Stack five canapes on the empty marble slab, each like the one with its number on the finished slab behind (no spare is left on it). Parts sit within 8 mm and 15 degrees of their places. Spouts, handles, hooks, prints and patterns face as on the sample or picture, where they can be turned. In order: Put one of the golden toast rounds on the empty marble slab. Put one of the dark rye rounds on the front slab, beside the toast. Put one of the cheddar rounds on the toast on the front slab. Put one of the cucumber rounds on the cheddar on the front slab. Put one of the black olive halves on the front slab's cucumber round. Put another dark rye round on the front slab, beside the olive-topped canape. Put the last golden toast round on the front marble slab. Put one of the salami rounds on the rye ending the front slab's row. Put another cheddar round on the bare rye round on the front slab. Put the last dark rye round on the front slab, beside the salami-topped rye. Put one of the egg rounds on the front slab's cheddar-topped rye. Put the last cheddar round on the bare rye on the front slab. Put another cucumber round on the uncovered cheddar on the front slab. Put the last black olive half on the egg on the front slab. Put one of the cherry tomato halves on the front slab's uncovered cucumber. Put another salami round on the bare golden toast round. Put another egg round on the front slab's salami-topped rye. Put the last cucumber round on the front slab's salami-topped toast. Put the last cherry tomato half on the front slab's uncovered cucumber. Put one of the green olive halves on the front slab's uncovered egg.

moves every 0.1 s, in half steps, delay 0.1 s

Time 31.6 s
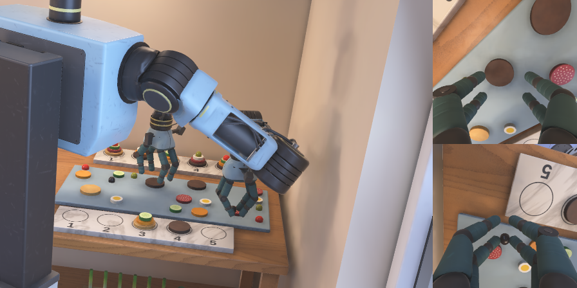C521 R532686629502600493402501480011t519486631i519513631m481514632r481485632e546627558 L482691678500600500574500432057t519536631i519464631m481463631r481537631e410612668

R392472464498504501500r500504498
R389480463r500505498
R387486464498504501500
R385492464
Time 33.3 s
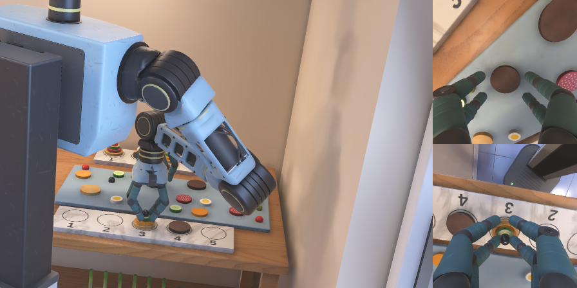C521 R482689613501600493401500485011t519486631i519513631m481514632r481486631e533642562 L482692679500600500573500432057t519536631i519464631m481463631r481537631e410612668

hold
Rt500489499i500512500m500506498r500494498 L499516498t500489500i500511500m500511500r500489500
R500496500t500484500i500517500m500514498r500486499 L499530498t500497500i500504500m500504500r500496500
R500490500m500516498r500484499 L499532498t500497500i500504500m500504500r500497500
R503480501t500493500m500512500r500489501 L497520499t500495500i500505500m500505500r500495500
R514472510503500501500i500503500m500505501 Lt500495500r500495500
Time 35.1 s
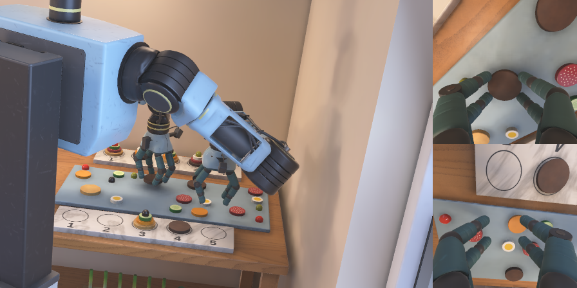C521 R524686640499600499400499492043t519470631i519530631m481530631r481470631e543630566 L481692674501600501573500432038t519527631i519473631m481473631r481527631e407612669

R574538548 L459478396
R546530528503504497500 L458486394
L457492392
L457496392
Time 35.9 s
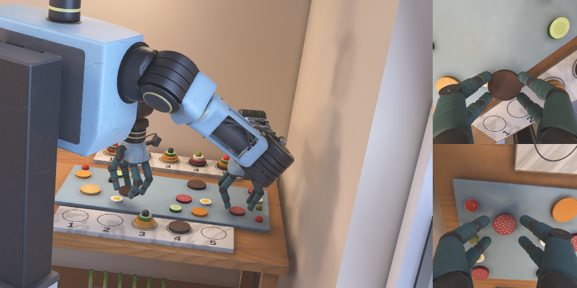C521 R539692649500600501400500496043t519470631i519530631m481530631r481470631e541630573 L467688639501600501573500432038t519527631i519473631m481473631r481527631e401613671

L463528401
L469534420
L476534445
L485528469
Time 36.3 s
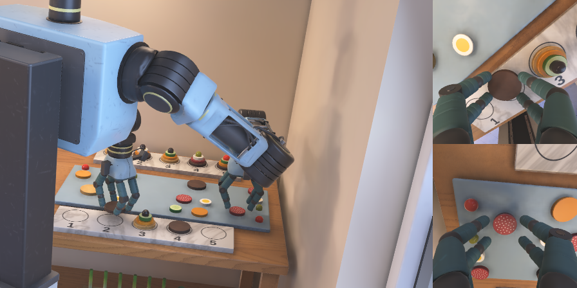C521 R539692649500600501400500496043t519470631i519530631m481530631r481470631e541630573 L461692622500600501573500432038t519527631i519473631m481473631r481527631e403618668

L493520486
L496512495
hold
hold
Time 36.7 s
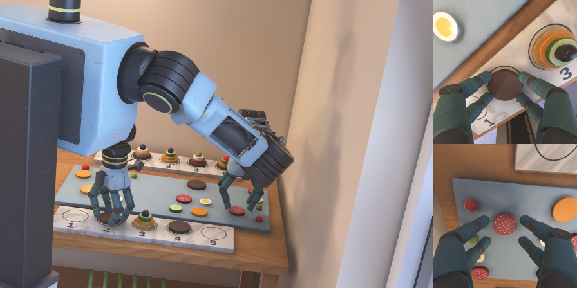C521 R539692649500600501400500496043t519470631i519530631m481530631r481470631e541630573 L460696619500600500573500432038t519527631i519473631m481473631r481527631e404621667

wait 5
Lt500499500i500502500m500502500r500499500
L497496499t500499500i500499500m500499500r500500499
L497490499t500502500i500498500m500498500r500502500
L496480501t500504500i500496500m500496500r500504500
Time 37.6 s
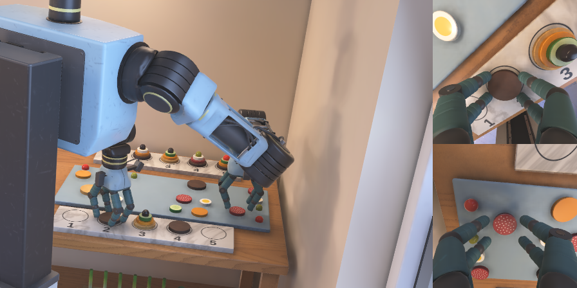C521 R539692649500600501400500496043t519470631i519530631m481530631r481470631e541630573 L460696618500600500573500432039t519527631i519472631m481472631r481527630e404621667

L490468514t500510500i500492500m500491500r500509500
L481458530t500508500m500493500
L468462558r500506500
L457470581
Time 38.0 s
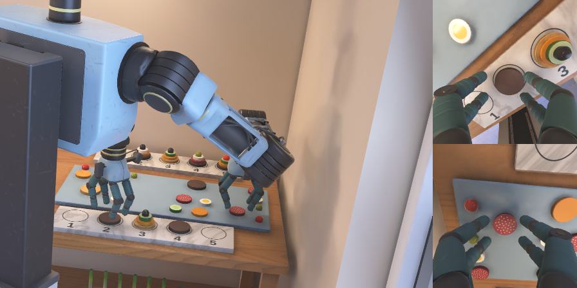C521 R539692649500600501400500496043t519470631i519530631m481530631r481470631e541630573 L457690623500600500573500432055t519536631i519465631m481465631r481535631e400617670

L450482598
L448490603i500499500
L446500604
L447508602
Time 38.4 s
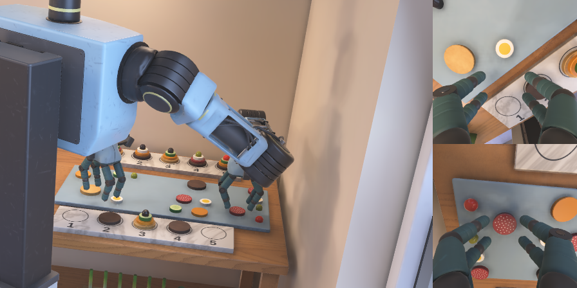C521 R539692649500600501400500496043t519470631i519530631m481530631r481470631e541630573 L449688641501600500573499432056t519536631i519464631m481464631r481536631e384610675

L451520596
L459528581e449484499
L472524552
hold
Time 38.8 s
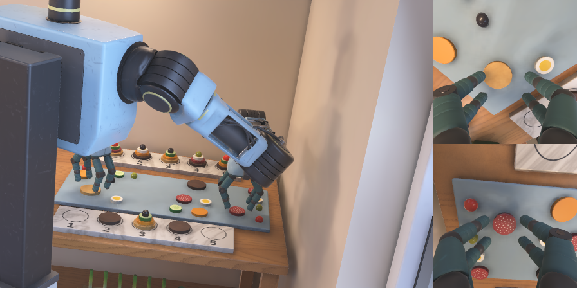C521 R539692649500600501400500496043t519470631i519530631m481530631r481470631e541630573 L442691654500600500573499432057t519536631i519464631m481464631r481536631e375608675

L494504506
hold
hold
hold
hold
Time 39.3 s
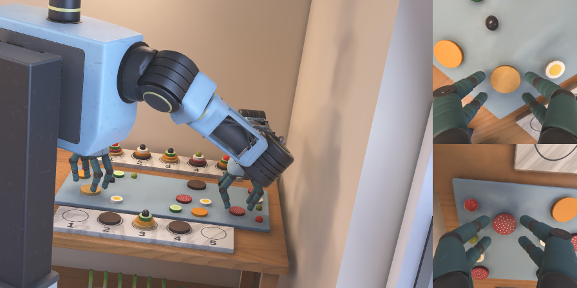C521 R539692649500600501400500496043t519470631i519530631m481530631r481470631e541630573 L441692656500600500573500432057t519536631i519464631m481464631r481536631e373607675

L501498497
hold
hold
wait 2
R497516499t500511500i500489500m500489500r500511500 L499516498t500489500i500511500m500510500r500489500
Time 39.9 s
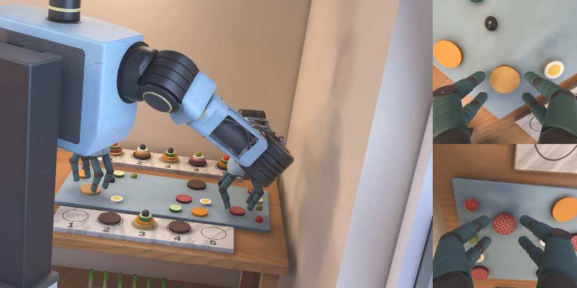C521 R539692649500600501400500496043t519470631i519530631m481530631r481470631e541630573 L441692656500600500573500432057t519536631i519464631m481464631r481536631e373607675

R497530497t500503500i500496500m500496500r500504500 L500530500t500497500i500504500m500504500r500496500
R499532496t500504500i500496500m500497500r500503500 L498532501t500497500i500504500m500504500r500497500
R499520498500500500500t500505500i500495500m500495500r500505500 L497522499t500495500i500505500m500505500r500495500
Rm500495500r500505500 Lt500495500r500495500
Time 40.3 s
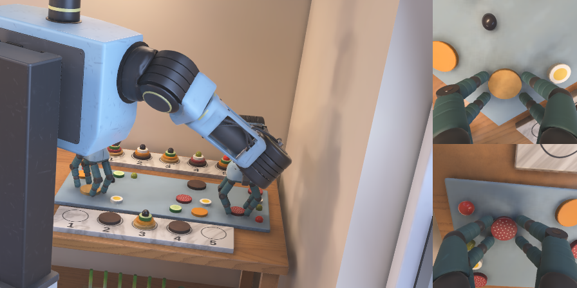C521 R539697649500600500400500496030t519477631i519524631m481524631r481476631e540631573 L441697656500600500573500432044t519530631i519470631m481470631r481530631e374609674

Rr500505500 Lt500496500
Rt500503499i500496499m500497499r500503499 Li500504500m500504500r500496500
Ri500496499m500497499 Lr500497500
Lt500498499i500504499m500504499
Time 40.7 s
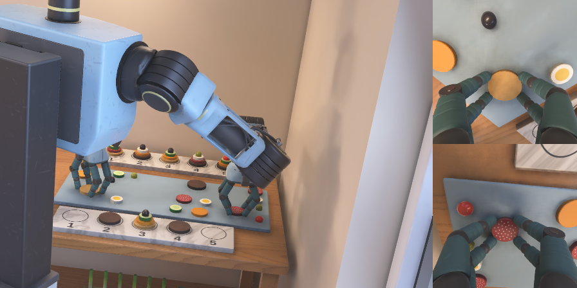C521 R539697649500600500400500496024t519481631i519521631m481521631r481480631e540631573 L441697656500600500573500432039t519527631i519472631m481472631r481527631e374609674

hold
R499496498 L499496498
R499488496 L499488496500498500500t500498500
R490472489500504500500 L498472484500496500500m500502500
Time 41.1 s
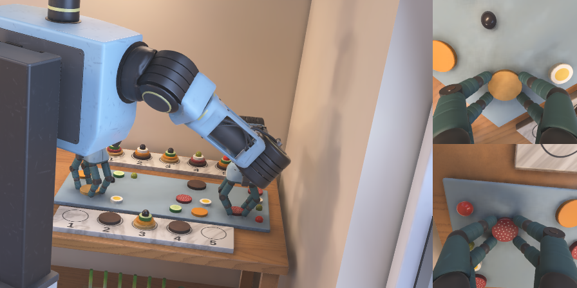C521 R539697649500600500400500496023t519481631i519520631m481520631r481480630e540631573 L441697656500600500573500432038t519527630i519473631m481474631r481527631e374610674

R475458477500508500500 L497458467500494500500r500497499
R451450458500512500500 L492454437500492500500
R432452439500514500500r500502500 L491458408500492500500
R416460424500514500500 L489472385500490500500
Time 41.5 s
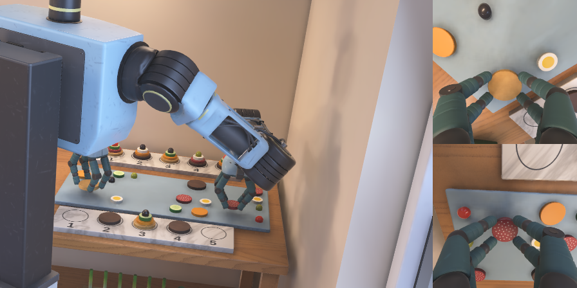C521 R532689644500600500400500502022t519481631i519520631m481520631r481480631e542631567 L441689647500600500576500435037t519527631i519473631m481473631r481527631e374608674

R407474416500516500500 L489488372500490500500
R401488412498516501500i500498499 L489510374500490500500
R398500411499516503500 L491528386498490501500e556550484
R402514416499516503500 L493538415498490501500
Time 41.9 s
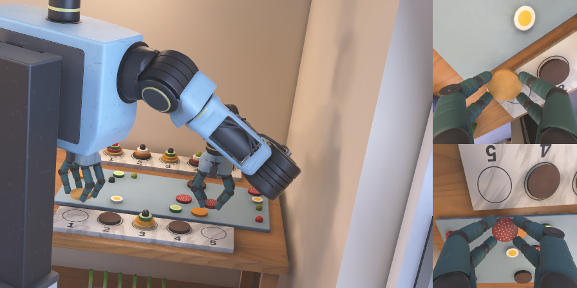C521 R516686629501600501401501511022t519481631i519519631m481520631r481480631e543632557 L439690626500600501580500440037t519527631i519473631m481473631r481527631e382615673

R411526423499516503500 L494540443498492501500
R432536441498514501500 L496534470
R454538459498512501500 L498524488
R474532480 L497512497
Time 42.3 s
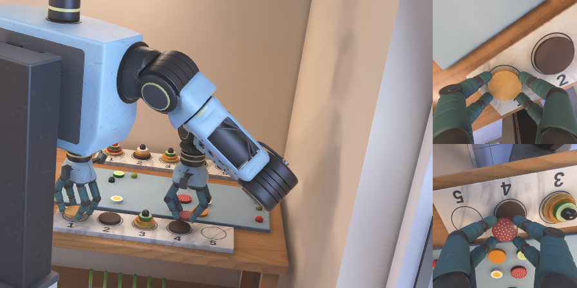C521 R504691618501600501402501520022t519481631i519519630m481520631r481480631e541634552 L439696619500600500582500443037t519527631i519473631m481473631r481527631e386621670

R488522489i500499500
hold
R497504497
hold
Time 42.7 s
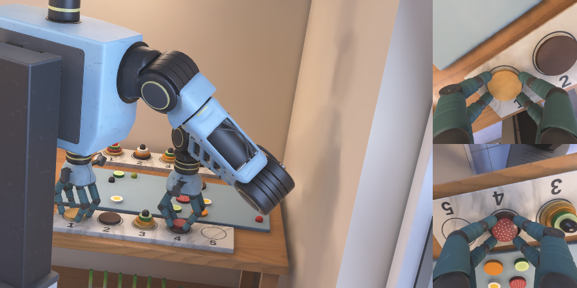C521 R502694617500600500402500521022t519481631i519520631m481520631r481480631e540635551 L438696619500600500582500443037t519527631i519473631m481473631r481527631e386621670

Rr500502499
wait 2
Rt500501500i500499500m500499500r500501500 Lt500499500i500501500m500502500r500499500
R499496498t500499500i500501500m500499500r500500501 L499496498t500501500i500501500m500501500r500501500
R499488498t500498500i500502500m500502500r500498500 L499488498t500502500i500498500m500498500r500502500
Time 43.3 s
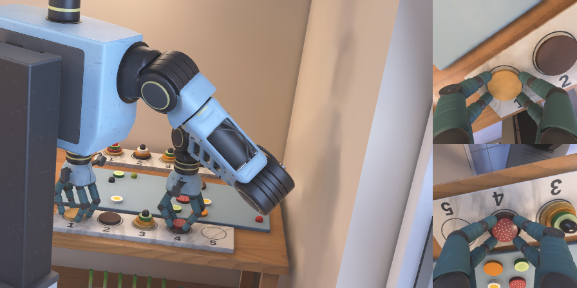C521 R502694617500600500402500521022t519481631i519520631m481520631r481480631e540635551 L438696619500600500582500443038t519527631i519473631m481473631r481527631e386621670

R499480503t500495500i500504500m500505500r500496500 L499480503t500504500i500496500m500495500r500504500
R500472519t500489500i500510500m500511500r500490500 L496470518t500504500i500495500m500495500r500504500
R504468541t500485500i500515500m500514500r500485500 L494464538502498499500i500496500m500496500
R510470575r500488500 L492464567500494500500t500502500i500497500r500503500
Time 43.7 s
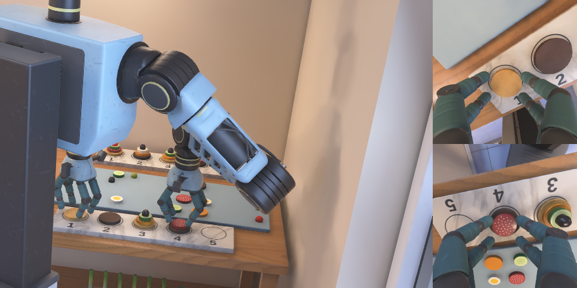C521 R502691619500600500402500521037t519473631i519526631m481527631r481473631e540635552 L438693621500600500582500443046t519531631i519469631m481469631r481531631e385619671

R513474602i500508500m500507500 L489470589500492500500
R514482618 L486480605500490500500m500499500
R514488622t500499500 L488488608500488500500
R514496622 L486494611500488500500
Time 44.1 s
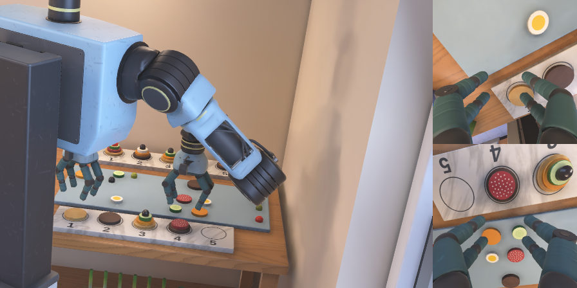C521 R505687636500600499402500521055t519464631i519536631m481536631r481464631e537637565 L437688636500600500585500447049t519532631i519468631m481468631r481533631e376612674

R516498622 L488496610502488499500
R516502624 L488500610502488499500
R516504624 L488502610502488499500
R516510624 L488506610502488499500
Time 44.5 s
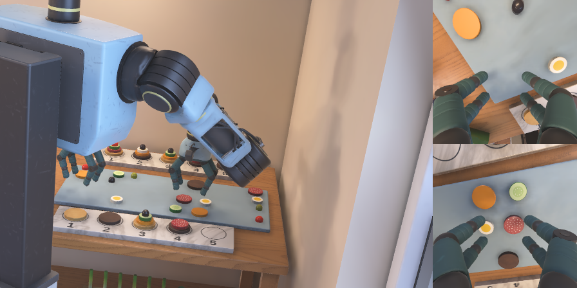C521 R508687657500600499402500521056t519464631i519536631m481536631r481464631e531636582 L435688655500600500588500453049t519532631i519468631m481468631r481533631e366607673

R518514621504502499500 L488510608502488499500
R515522609 L489518601502490499500e498492501
R513526591 L489524589500490500500
R507520557 L493520558
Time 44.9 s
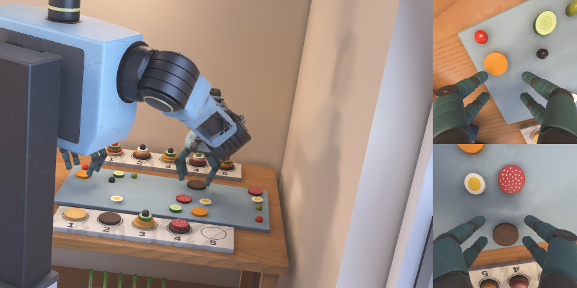C521 R510690678499600499402500522056t519464631i519536631m481536631r481464631e521629600 L433690674500600500591499459049t519532631i519468631m481468631r481533631e363605673

R505510526 L497510527502496499500
hold
R503500497502500499500
hold
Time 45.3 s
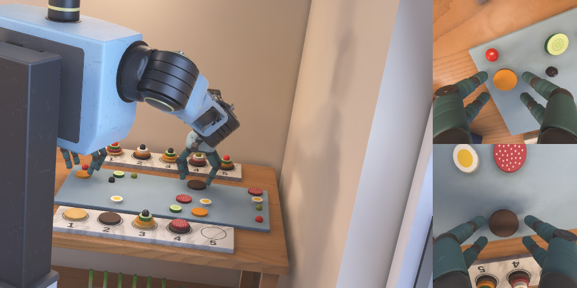C521 R511692684500600500402500522056t519464631i519536631m481536631r481464631e514625607 L432692679501600500592499462049t519532631i519467631m481468631r481533631e363604673

hold
hold
R499516496t500511500i500489500m500490500r500510500 L499516498t500488500i500512500m500512500r500488500
R499530496t500503500i500496500m500496500r500504500 L499530498
